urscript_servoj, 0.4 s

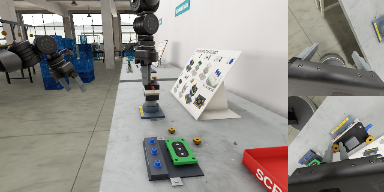R joints 88 13 -119 81 -61 3 59, 552 -142 154, 0 0 -100, 98 19 0, 20. L joints -6 2 -17 121 1 -90 16, 426 157 111, 40 -11 -91, -3 -99 11, 110. Torso joints 913. Base. Camera -7 -512 298, 79 54 -29, 56 -83 -2
servoj([1.5433, 0.2214, -2.0810, 1.4191, -1.0577, 0.0484, 1.0234]) # right
rq_move(208) # right
servoj([-0.1029, 0.0384, -0.2898, 2.1135, 0.0117, -1.5708, 0.2793]) # left
rq_move(0) # left
set_torso([0.913])
set_base([0.000, 0.000, 0.0000])

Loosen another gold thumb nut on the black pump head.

servoj([1.6157, 0.1803, -2.2353, 1.4498, -0.9234, 0.1171, 0.1008]) # right
rq_move(255) # right
servoj([-0.1032, 0.0370, -0.2882, 2.1126, 0.0119, -1.5700, 0.2772]) # left
